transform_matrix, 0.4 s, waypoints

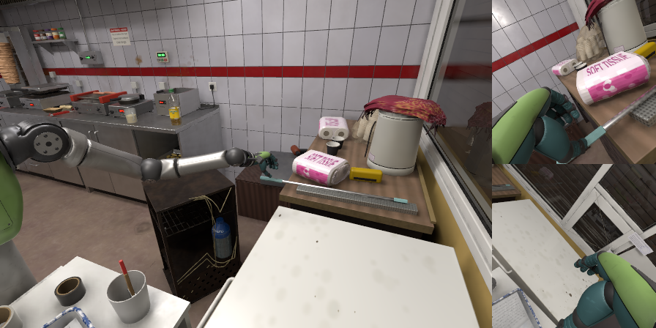R 462 0 1470, 0 0 -100, 88 47 0, 96, tips 15 -12 123, 21 106 124, 4 106 125, -13 107 122, -28 104 102. L 369 899 934, 24 42 -88, 1 -90 -43, 34, tips 15 -22 125, 21 -71 125, 4 -71 125, -13 -71 122, -27 -74 110. Camera 891 57 1459, -56 70 -44, 80 60 -4
right matrix: -0.469 0.883 0.000 0.462 0.883 0.469 0.001 0.000 0.001 0.000 -1.000 1.470; gripper: 0.096; thumb: 0.015 -0.012 0.123; index: 0.021 0.106 0.124; middle: 0.004 0.106 0.125; ring: -0.013 0.107 0.122; little: -0.028 0.104 0.102
left matrix: 0.970 0.006 0.242 0.369 -0.099 -0.902 0.419 0.899 0.220 -0.431 -0.875 0.934; gripper: 0.034; thumb: 0.015 -0.022 0.125; index: 0.021 -0.071 0.125; middle: 0.004 -0.071 0.125; ring: -0.013 -0.071 0.122; little: -0.027 -0.074 0.110

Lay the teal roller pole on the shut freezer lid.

right matrix: -0.470 0.883 -0.001 0.462 0.883 0.470 0.001 0.000 0.001 0.000 -1.000 1.470
left matrix: 0.962 -0.028 0.272 0.377 -0.138 -0.908 0.396 0.905 0.235 -0.419 -0.877 0.935; thumb: 0.015 -0.021 0.125; ring: -0.013 -0.072 0.122
